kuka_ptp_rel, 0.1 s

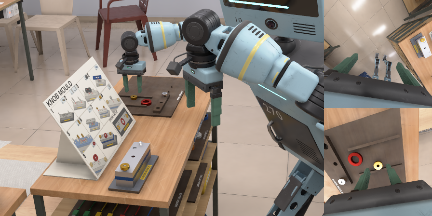R joints 94 98 -73 78 95 -84 -69, 332 -716 54, 0 1 -100, 75 -66 0, 46. L joints 149 32 -85 79 -66 114 -127, 508 200 365, 0 0 -100, 0 -100 0, 110. Torso joints 387. Base. Camera 1074 1230 920, -37 -83 -42, -90 43 -5

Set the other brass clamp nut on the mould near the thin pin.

R: PTP_REL {A1 -0.48, A2 -0.05, A3 -0.58, A4 0.03, A5 0.27, A6 1.04, A7 -0.01}
L: PTP_REL {A1 0.01, A2 0.04, A3 0.01, A4 0.05, A5 0.01, A6 0.00, A7 0.01}
